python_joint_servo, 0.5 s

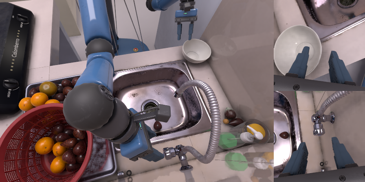R joints 47 56 75 32 -106 98, 612 -616 942, 59 12 -80, 66 -65 38, 51. L joints -29 18 122 11 -105 131, 502 -68 822, 40 -43 -81, -91 -19 -36, 42. Torso joints 452. Camera 577 -665 1332, -21 37 -91, 84 54 3
right.servo_j([0.817, 0.975, 1.304, 0.560, -1.858, 1.708])
right.gripper.move(0.051)
left.servo_j([-0.513, 0.318, 2.122, 0.184, -1.828, 2.292])
left.gripper.move(0.042)
torso.move(0.452)

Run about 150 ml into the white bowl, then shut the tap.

right.servo_j([0.750, 0.947, 1.119, 0.507, -1.643, 1.653])
left.servo_j([-0.525, 0.270, 1.958, 0.165, -1.615, 2.270])
